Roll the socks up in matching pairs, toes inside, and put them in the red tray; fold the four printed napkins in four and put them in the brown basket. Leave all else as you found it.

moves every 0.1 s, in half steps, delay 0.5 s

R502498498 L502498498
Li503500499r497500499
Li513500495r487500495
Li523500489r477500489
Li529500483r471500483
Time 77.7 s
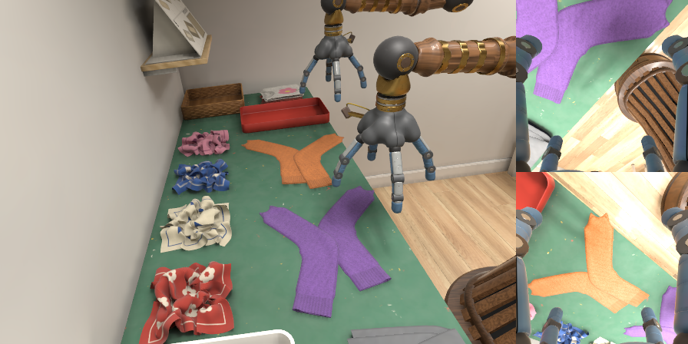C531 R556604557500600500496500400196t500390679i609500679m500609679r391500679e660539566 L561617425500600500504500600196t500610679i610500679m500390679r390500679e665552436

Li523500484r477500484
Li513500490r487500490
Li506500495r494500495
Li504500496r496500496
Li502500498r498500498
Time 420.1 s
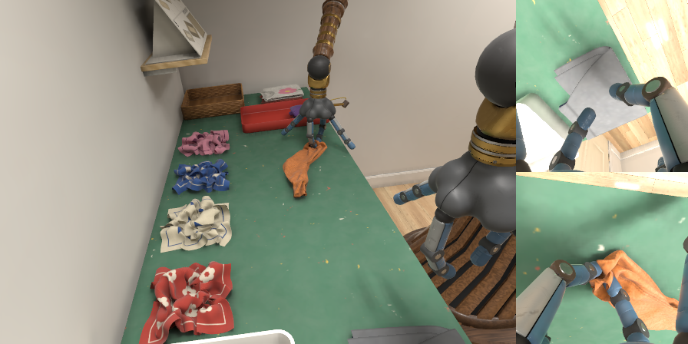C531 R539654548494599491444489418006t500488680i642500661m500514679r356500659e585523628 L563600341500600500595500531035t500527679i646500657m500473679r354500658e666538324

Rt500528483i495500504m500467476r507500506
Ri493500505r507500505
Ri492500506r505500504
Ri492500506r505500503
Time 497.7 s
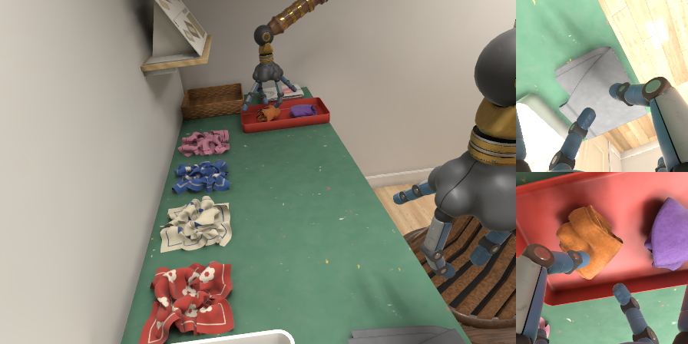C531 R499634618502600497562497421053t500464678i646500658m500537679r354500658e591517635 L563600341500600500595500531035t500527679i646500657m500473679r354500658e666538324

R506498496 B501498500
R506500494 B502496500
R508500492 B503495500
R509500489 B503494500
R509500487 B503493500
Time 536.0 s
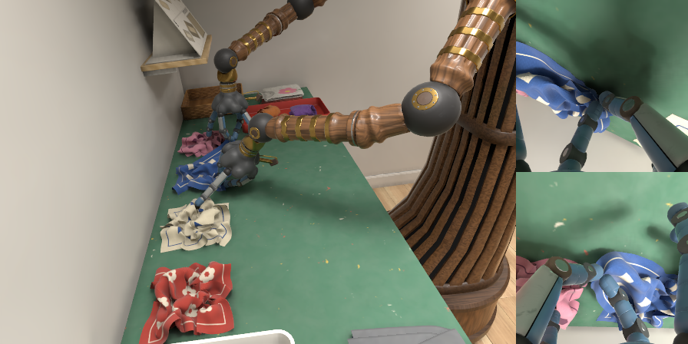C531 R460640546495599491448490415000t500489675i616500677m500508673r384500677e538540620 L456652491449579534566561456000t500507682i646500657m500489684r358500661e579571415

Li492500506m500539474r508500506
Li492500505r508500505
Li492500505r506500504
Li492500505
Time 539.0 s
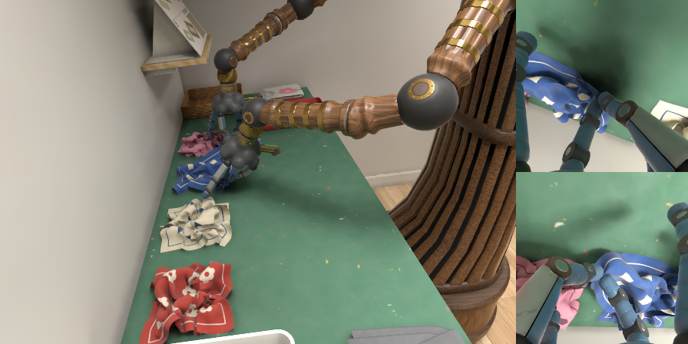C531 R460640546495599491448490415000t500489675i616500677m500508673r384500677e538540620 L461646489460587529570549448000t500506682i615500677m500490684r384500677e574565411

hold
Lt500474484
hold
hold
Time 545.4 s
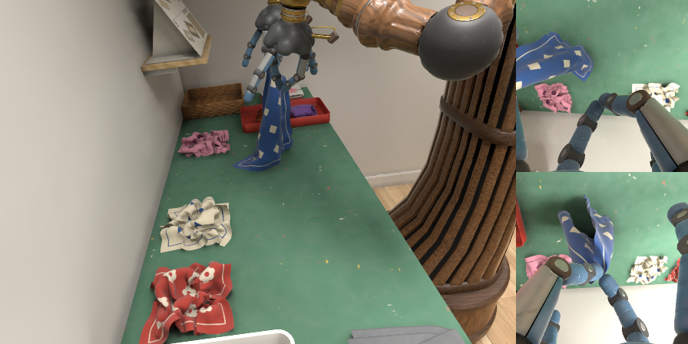C531 R504575543486597479447475419000t500488675i616500677m500507673r384500677e550520654 L508575486483597519565526429000t500507677i631500668m500491679r369500668e571532385

hold
hold
hold
hold
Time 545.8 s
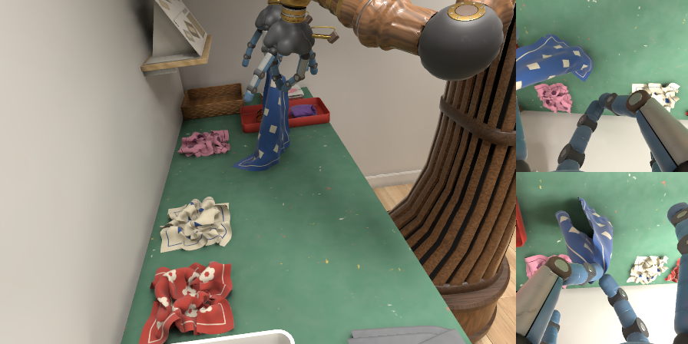C531 R504575543486597479447475419000t500488675i616500677m500507673r384500677e550520654 L508575486483597519565526429000t500507677i631500668m500491679r369500668e571532385

hold
hold
hold
hold
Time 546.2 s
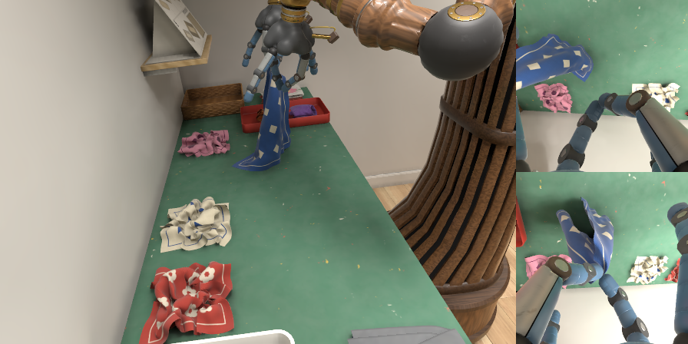C531 R504575543486597479447475419000t500488675i616500677m500507673r384500677e550520654 L508575486483597519565526429000t500507677i631500668m500491679r369500668e571532385

hold
hold
hold
hold
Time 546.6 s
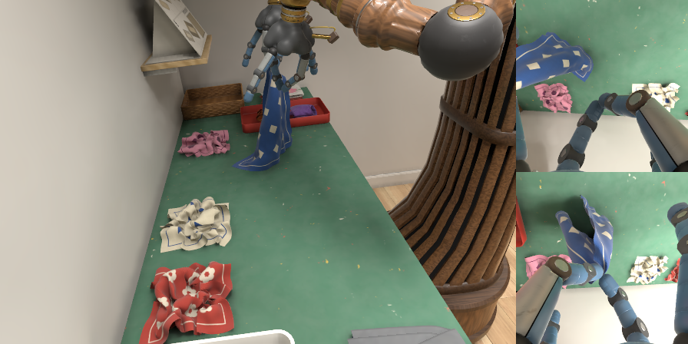C531 R504575543486597479447475419000t500488675i616500677m500507673r384500677e550520654 L508575486483597519565526429000t500507677i631500668m500491679r369500668e571532385

hold
hold
hold
hold
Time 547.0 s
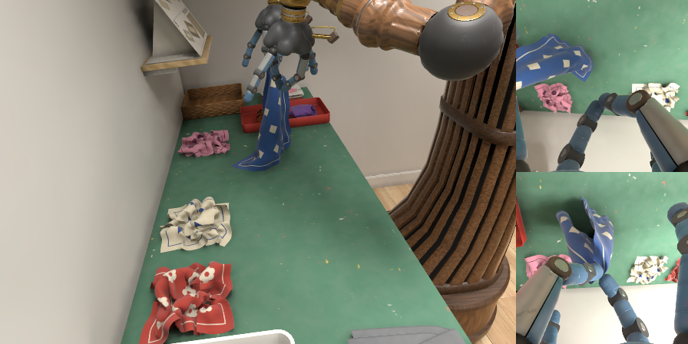C531 R504575543486597479447475419000t500488675i616500677m500507673r384500677e550520654 L508575486483597519565526429000t500507677i631500668m500491679r369500668e571532385

hold
hold
hold
hold
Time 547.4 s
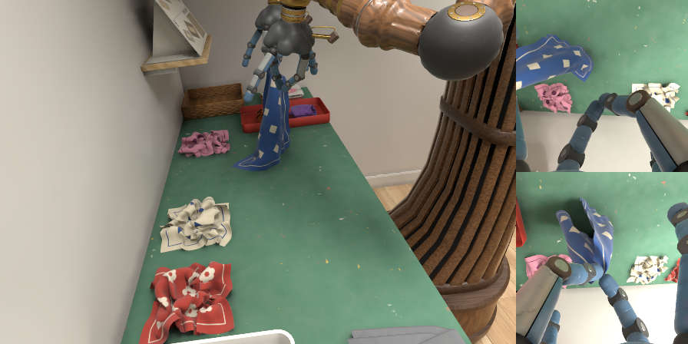C531 R504575543486597479447475419000t500488675i616500677m500507673r384500677e550520654 L508575486483597519565526429000t500507677i631500668m500491679r369500668e571532385

hold
hold
hold
hold
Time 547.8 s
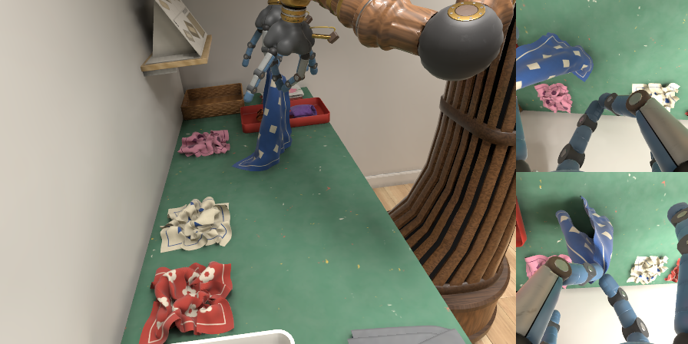C531 R504575543486597479447475419000t500488675i616500677m500507673r384500677e550520654 L508575486483597519565526429000t500507677i631500668m500491679r369500668e571532385

hold
hold
R500488498496510502500 L505506492510494497500t500502500i502500499m500501498r498500499
R496476496494520504500 L509514483520488495500t500516503i507500496m500487501r493500496
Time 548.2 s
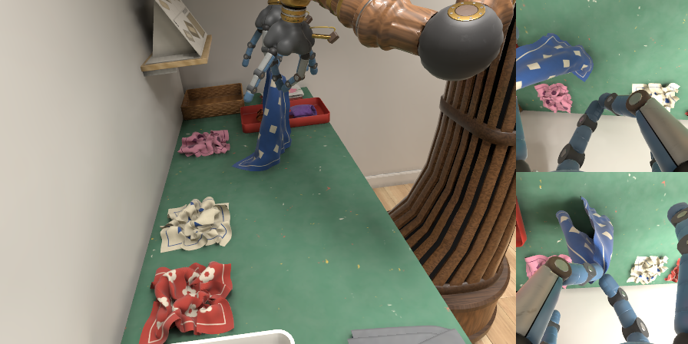C531 R504575543486597479447475419000t500488675i616500677m500507673r384500677e550520654 L508575486483597519565526429000t500507677i631500668m500491679r369500668e571532385

R496472494496524504500 L511516477524486493500t500525502i512500491m500470502r489500492
R498472492496524504500 L509514477524486493500t500530502i512500491m500468501r489500491
R496474494494524504500e494494494 L509516479524486493500t500520500m500478500
R494476496494524504500 L509518481522484493500t500510499
R496474496496524506500 L509516481522484493500
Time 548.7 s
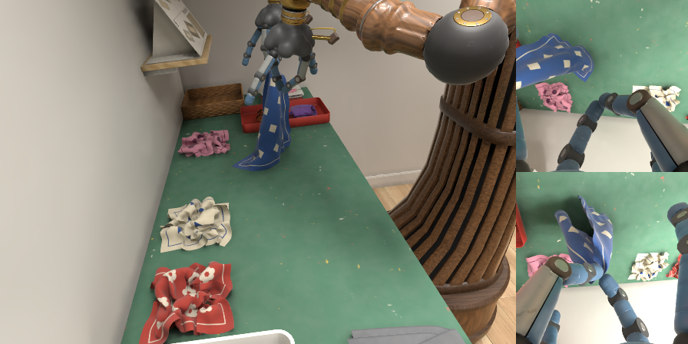C531 R503572542483596478441472424000t500488675i616500677m500507673r384500677e550520654 L509576485484595525569529434003t500512678i634500667m500489678r365500667e576537383

R496472496496522506500 L509516481524486495500m499500500e558540498
R496472496494522504500 L511518479524486495500t500499500
R496474494494524504500 L511516479522486493500
R496474494496524504500 L509516481522486493500
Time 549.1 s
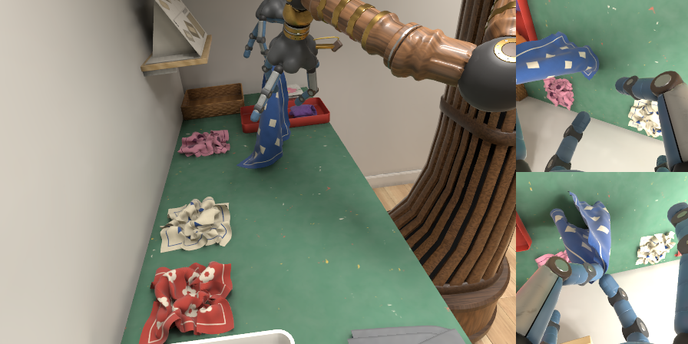C531 R501567541476595479429468438000t500488675i616500677m500507673r384500677e549519654 L510580480486591540578535448062t500541679i646500657m500459679r355500658e590548381

R496474496496524504500 L509518481522486493500m500501499
R494474496496524506500 L509518479522484493500
R494474494496524506500 L509516481522484493500
R496474494494524504500e485490483 L511516481524486493500
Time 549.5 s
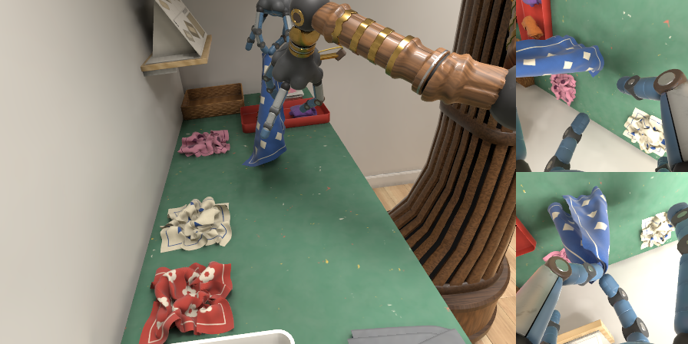C531 R500561540469593480420463453000t500488675i616500677m500507673r384500677e548519652 L512584476485583553585538464062t500541678i646500657m500459679r354500658e603557381

R496476496494524504500 L511518483522486493500
R498480496492524504500 L511518491520486493500
R500484494488524503500 L510518499518488495500
R500484494488526501500 L510518503518490495500
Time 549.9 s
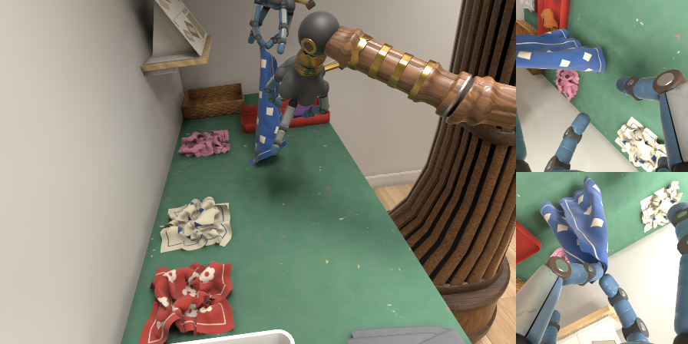C531 R498555539462591484414459469000t500488675i616500677m500507673r384500677e545518649 L513587472483574565590538481061t500540678i646500657m500460679r354500658e616566384

R500486496488526503500 L512518505518488493500
R498486494488526503500e495512490 L512518503518488493500
R500486494488526503500e493508486 L512518503518488495500
R500486494488526503500e493508488 L512518503518488495500
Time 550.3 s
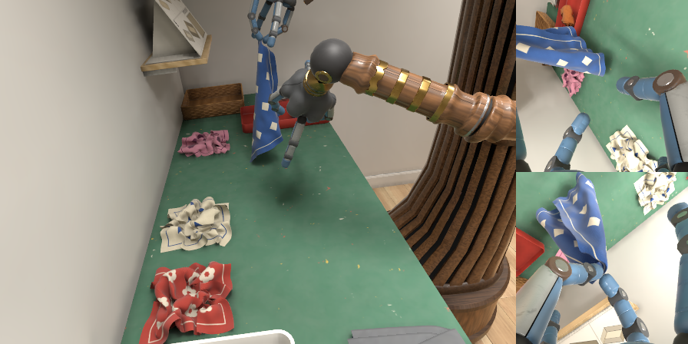C531 R496551537457589486411455489000t500488675i616500677m500507673r384500677e543518646 L515591470479564574593535496061t500540678i646500657m500460678r354500658e627575391

R500486494486526503500e491488491 L512518503518490495500
R498484494488526503500e488470497 L512518503518490493500
R498484494488524503500e490480493 L510518503518488493500
R500486494486524501500e491498489 L510518503518488495500e528514528
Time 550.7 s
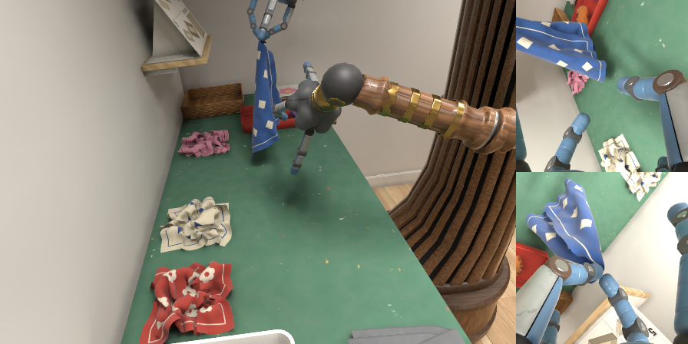C531 R495548536453587487412454511000t500488675i616500677m500507673r384500677e542521643 L517595471475554580595530509061t500540678i646500657m500460678r354500658e635582399

R500486494486526501500e491488491 L512518505518490495500e529504508
R500486494488526503500e488470493 L512518503516490493500e528494492
R500486492488526503500e487476489 L512518503516488493500e529484478
R500484492488524503500e489476489 L512518503518488495500e527470458
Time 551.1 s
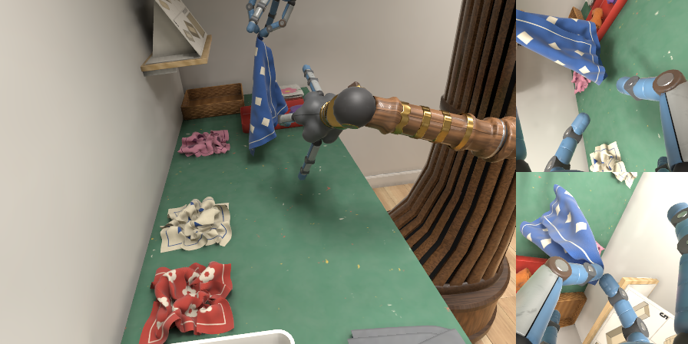C531 R494545535449585488417455533000t500488675i616500677m501507673r384500677e539517641 L519599471470544585595524522061t500540678i646500657m500460678r354500658e643588407

R500484492488524501500e488464493 L514520501518490495500e523462446
R500486494486526501500e488454495 L514520501518490495500e519464449
R500486494486526503500e490458493 L512518503520488495500e515468459
R498484496488526503500e489478485 L512518505520488495500e512474467
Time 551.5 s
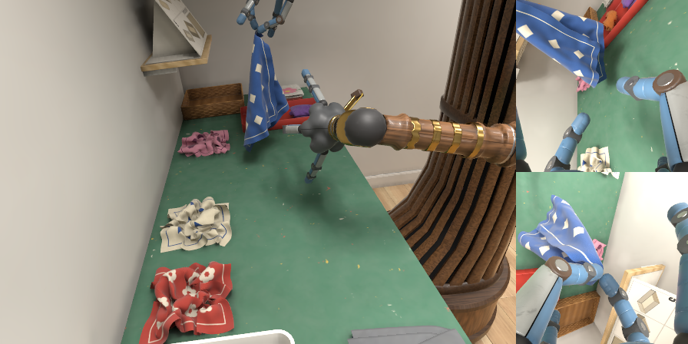C531 R494542533445583491427458553000t500488675i616500677m501507673r384500677e537513639 L521603473464534587593516533061t500540678i646500657m500460678r354500658e651587407

R500486496488524501500e489496481 L512516505516488495500e509478475
R500492498492514500500 L508510503510492497500e503488488
Le498498496
hold
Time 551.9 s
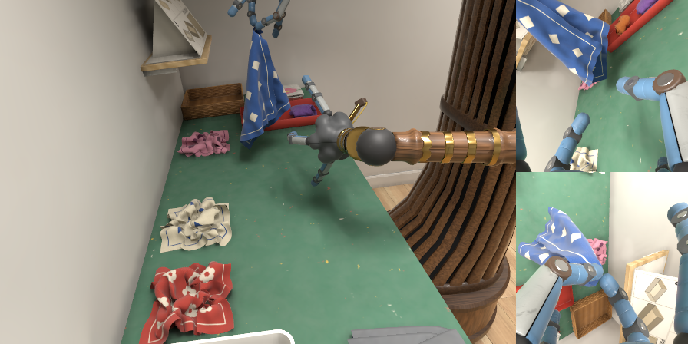C531 R493539531443582493439463571000t500488675i616500677m501507673r384500677e534504637 L523607473458523588590506542061t500540678i646500657m500460678r354500658e656579396

R504498502
hold
hold
hold
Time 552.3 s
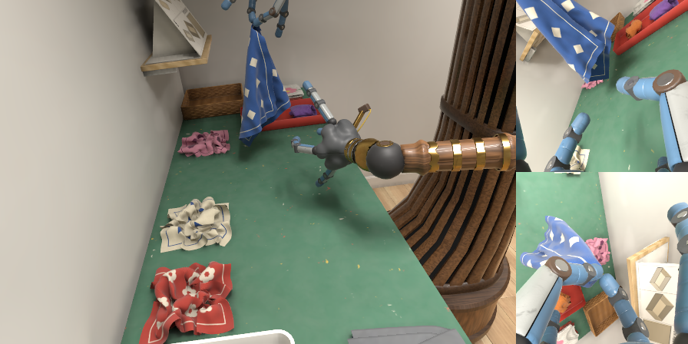C531 R492537530442581495448467579000t500488675i616500677m501507673r384500677e533504635 L524610473453517587588500548061t500540678i646500657m500460678r354500658e658576393

hold
hold
hold
hold
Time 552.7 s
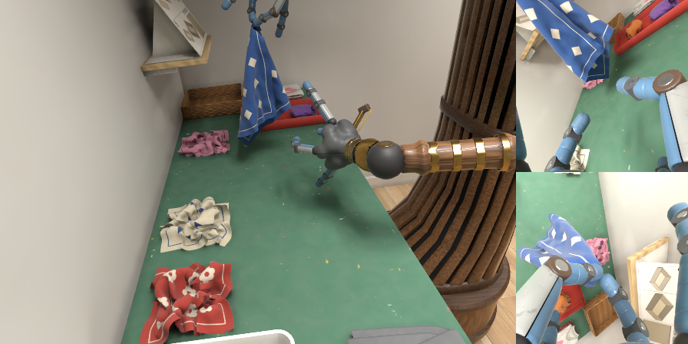C531 R492537530441581495448467579000t500488675i616500677m501507673r384500677e533504635 L524610473453517587588500548061t500540678i646500657m500460678r354500658e658576392

R502498504 L500498502
hold
hold
hold
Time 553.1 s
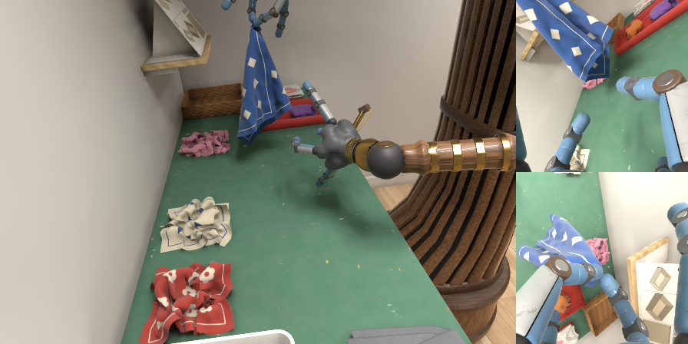C531 R492537530441581495448467579000t500488675i616500677m501507673r384500677e533504635 L524609473453517587588500548061t500540678i646500657m500460678r354500658e658576392

hold
hold
hold
hold
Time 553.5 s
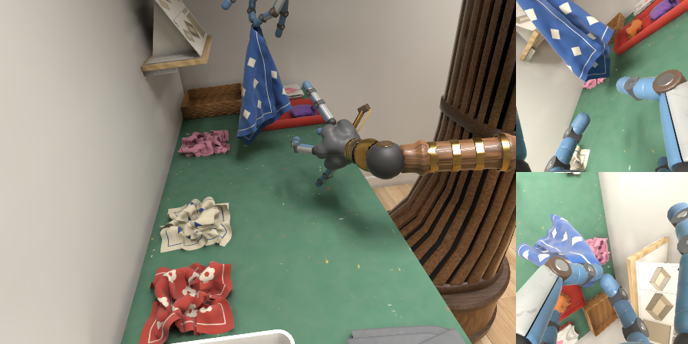C531 R492537530442581495448467579000t500488675i616500677m501507673r384500677e533504635 L524609473453517587588500548061t500540678i646500657m500460678r354500658e658576392

hold
hold
hold
hold
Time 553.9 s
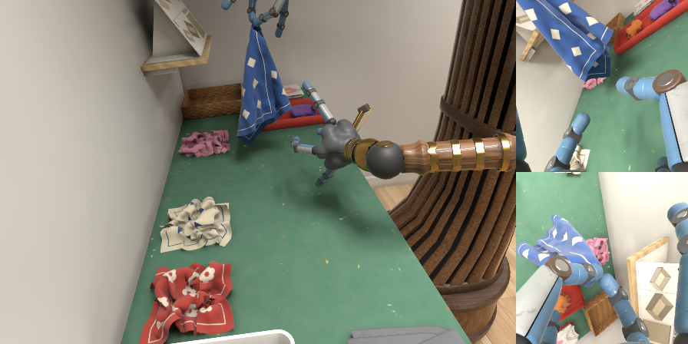C531 R492537530442581495448467579000t500488675i616500677m501507673r384500677e533504635 L524609473453517587588500548061t500540678i646500657m500460678r354500658e658576392

hold
hold
hold
hold
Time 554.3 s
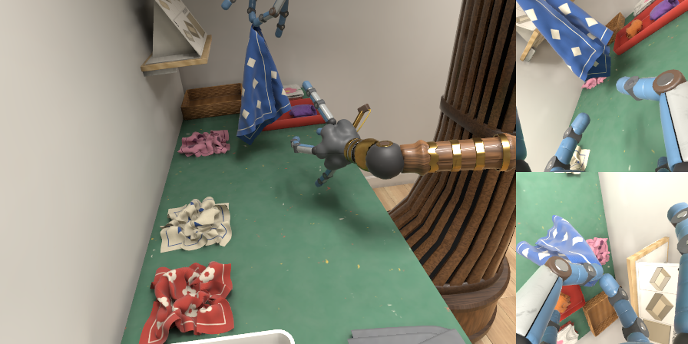C531 R492537530442581495448467579000t500488675i616500677m501507673r384500677e533504635 L524609473453517587588500548061t500540678i646500657m500460678r354500658e658576392

hold
hold
hold
hold
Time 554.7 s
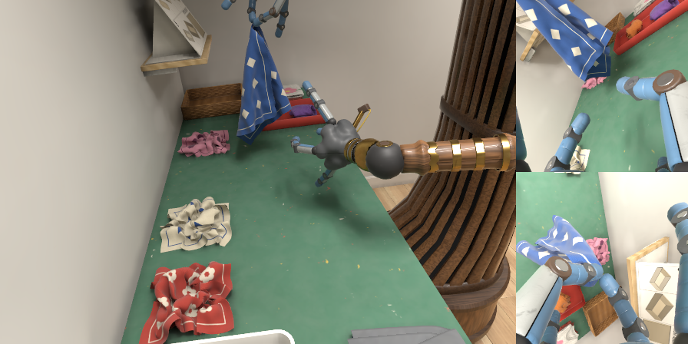C531 R492537530441581495448467579000t500488675i616500677m501507673r384500677e533504635 L524609473453517587588500548061t500540678i646500657m500460678r354500658e658576392

hold
hold
hold
hold
hold
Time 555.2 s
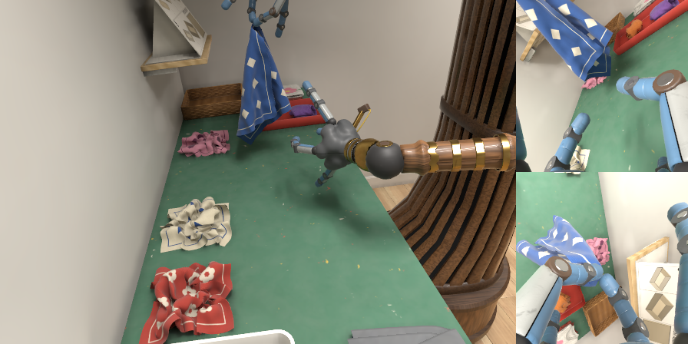C531 R492537530442581495448467579000t500488675i616500677m501507673r384500677e533504635 L524609473453517587588500548061t500540678i646500657m500460678r354500658e658576392

hold
hold
hold
hold
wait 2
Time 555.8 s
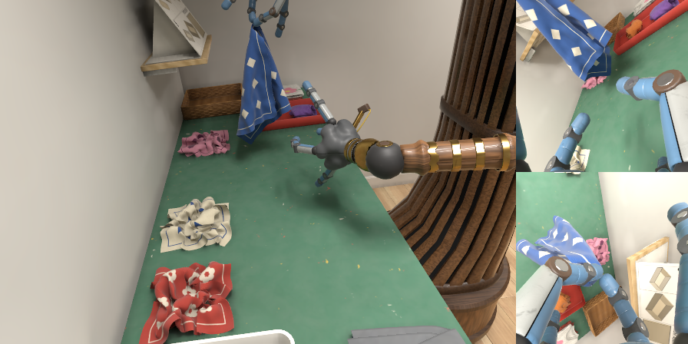C531 R492537530441581495448467579000t500488675i616500677m501507673r384500677e533504635 L524609473453517587588500548061t500540678i646500657m500460678r354500658e658576392

hold
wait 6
R507500484500500498500 L507498478488508503500e479462455
R512502465 L511494453476514503500t500494500m500506500e462422410
R513504453500500496500 L512492439472516506500t500489500m500511500e460410406
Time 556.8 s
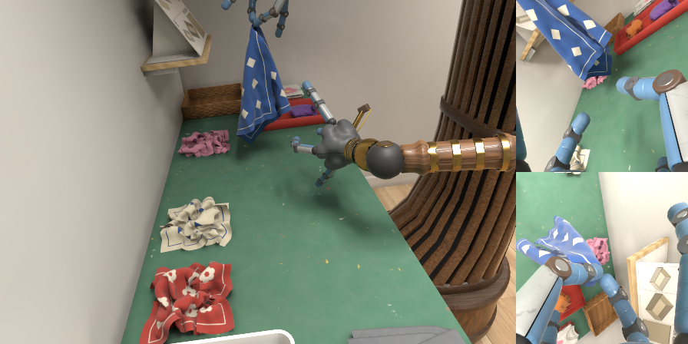C531 R492537530441581495448467579000t500488675i616500677m501507673r384500677e533504635 L524609473453517587588500548061t500540678i646500657m500460678r354500658e658576392

R513504453502500496500e479476457 L512492441474516508500t500489500m500511500e468424430
R513502457500500496500e482458461 L511492443474516506500t500498499i499500501m500504498r500500501
R514502461500500496500e483470459 L513492447474516506500t500492496i497500503m500513494r505500504
R514502463500500496500e483490457 L513492449472516506500t500499500i499500500m501500500r501500500
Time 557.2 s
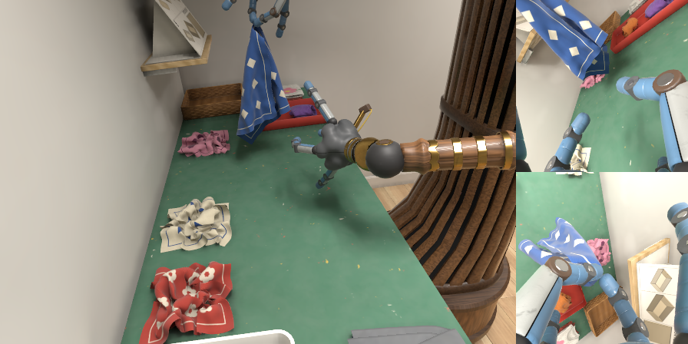C531 R493537527442582495448468579000t500488675i616500677m501507673r384500677e531503631 L525609468457524587590505543058t500539679i646500657m500461679r354500658e654568383

R514504461500500496500e485502453 L513492447472516506500t500493498i499500501m500508497r501500501
R511502457e485500455 L511492445474516506500t500490495i495500504m500515493r500500499
R511502457500500496500e487498455 L511492445474516506500t500484491i492500506m500523487r504500503
R513504457e489506453 L513494449472516506500t500506504i502500498m500492505r495500496
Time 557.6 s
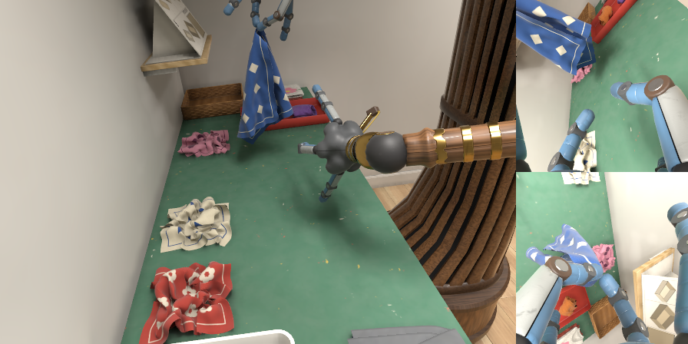C531 R495539516445583496447469579000t500488675i616500677m500507673r384500677e527497622 L528609455466539586594517529038t500529677i645500658m500472676r355500658e649552370

R513500459498498496500e491500456 L513490447472516506500t500508505i505500496m500490506r495500496
R514506461 L513494447474516506500t500501502i499500501m500498503r501500500
R512504461500500496500 L511492449474516506500t500504502i502500498m500492504r497500498
R512504461500500496500 L509494457472516506500
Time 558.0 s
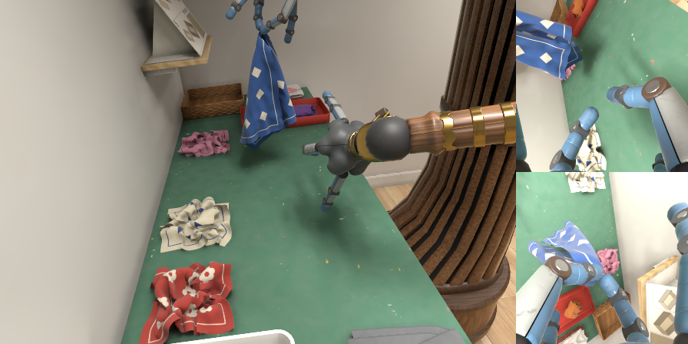C531 R498540507448585497446470579000t500488675i616500677m500507673r384500677e523497611 L530608443474555580596526513009t500517672i640500663m500488669r361500663e646540362

R510510465500500496500 L508500467472516506500r495500496
R508512469500500496500e498504460 L508500473472516506500r496500496
R508512469500500496500e498504462 L507498476474516506500i501500499r498500498
R508514469500500496500e498506462 L506498474474516506500
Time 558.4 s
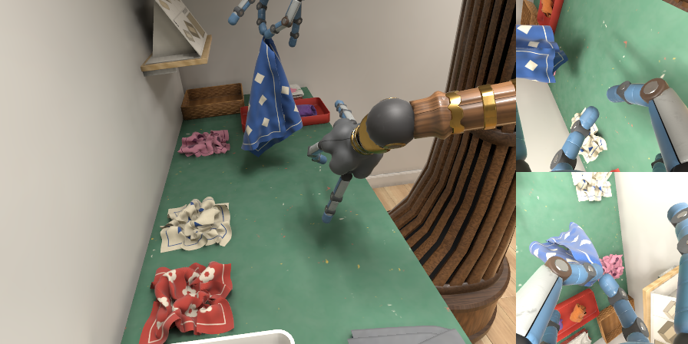C531 R500541497450587496445472579000t500488675i616500677m500507673r384500677e521498601 L532607430480569570595532496020t500521676i641500661m500482675r361500664e644528358

R510514467500498494500e498510466 L508500473472514506500
R508510467e500508462 L508500471472514506500
R508512467500500496500e500506462 L508500473472516506500
R510514467500500494500e500506462 L508498473472516506500e478454493
